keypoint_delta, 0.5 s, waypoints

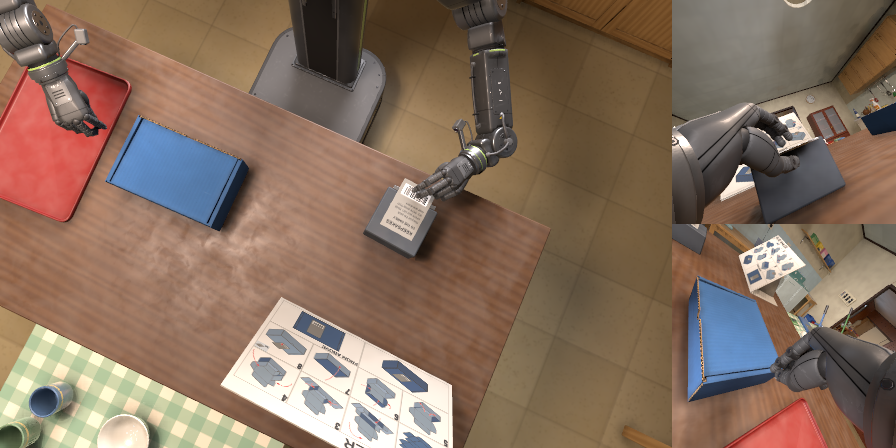R -473 896 314, 8 98 -19, 36 -21 -91, 0, tips 12 38 103, 21 41 105, 4 42 105, -8 35 51, -18 33 46. L 184 971 200, -80 44 -42, 25 87 43, 22, tips 13 -22 105, 19 -56 106, 5 -56 105, -8 -34 55, -18 -33 50. Base. Camera 1047, 1 99 13, 100 -1 0

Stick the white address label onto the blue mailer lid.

R500500500t500502500i499499500m500499499r500500500l500500500 L500500500495485492504517509t500490500i500512499m500509500r500500500l500501500 B500500500
